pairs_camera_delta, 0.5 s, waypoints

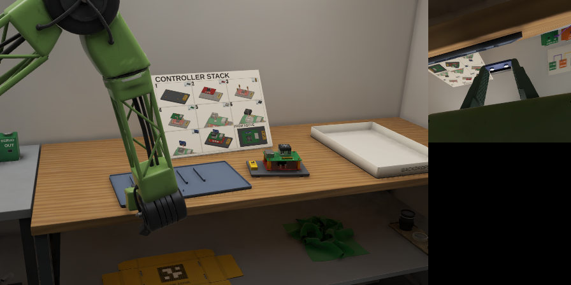R -198 126 1226, -35 -6 94, -93 10 -34, 45. Base. Camera 1402, 2 -94 -33

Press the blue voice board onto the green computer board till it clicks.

grip=-9 | base forward=+24 left=-8 turn_left=+0.2
